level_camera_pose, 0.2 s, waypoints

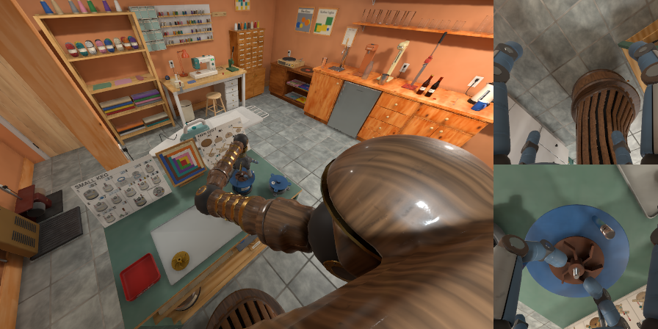R -30 844 723, 0 100 -1, -68 1 73, 42, tips 0 -31 163, 144 0 159, 0 31 163, -145 0 158. L -464 925 -399, 0 100 0, -76 0 65, 195, tips 0 110 179, 110 0 179, 0 -110 179, -110 0 179. Base. Head -36 46. Camera 1791, 0 72 70, 100 0 0
R492711431500600499432501573042t500500500i500500500m500500500r500500500 L384731150500600500424500565195t500500500i500500500m500500500r500500500 B500500500 E500500

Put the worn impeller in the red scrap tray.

R492714431500600500432500573042i502500498r501500501
